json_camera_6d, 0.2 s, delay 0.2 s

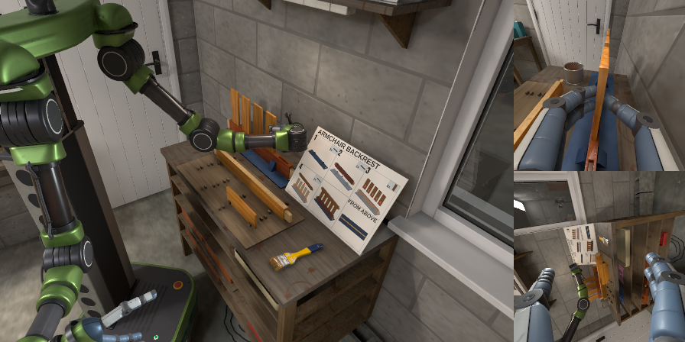R -246 321 723, 75 -4 66, -32 85 42, 126, tips 0 -75 146, 12 74 147, -12 74 147. L 77 -185 1445, -58 -21 79, 80 -36 49, 4, tips 0 11 145, 12 -10 147, -12 -10 146. Base. Camera 901, 0 -81 -59
{"right": {"position": [-0.246, 0.321, 0.723], "rotation": [0.574, 0.528, -0.626, -0.323, 0.849, 0.419], "gripper": 0.126, "thumb": [0.000, -0.075, 0.146], "index": [0.012, 0.074, 0.147], "middle": [-0.012, 0.074, 0.147]}, "left": {"position": [0.077, -0.185, 1.445], "rotation": [-0.179, -0.912, -0.369, 0.796, -0.355, 0.491], "gripper": 0.004, "thumb": [0.000, 0.011, 0.145], "index": [0.012, -0.010, 0.147], "middle": [-0.012, -0.010, 0.146]}, "base": [0.000, 0.000, 0.000]}

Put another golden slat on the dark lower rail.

{"right": {"position": [-0.246, 0.321, 0.723], "rotation": [0.574, 0.528, -0.626, -0.324, 0.849, 0.418], "gripper": 0.126, "thumb": [0.000, -0.075, 0.146], "index": [0.012, 0.074, 0.147], "middle": [-0.012, 0.074, 0.147]}, "left": {"position": [0.077, -0.184, 1.446], "rotation": [-0.179, -0.912, -0.368, 0.796, -0.354, 0.492], "gripper": 0.013, "thumb": [0.000, 0.016, 0.145], "index": [0.012, -0.015, 0.147], "middle": [-0.012, -0.016, 0.147]}, "base": [0.000, 0.000, 0.000]}
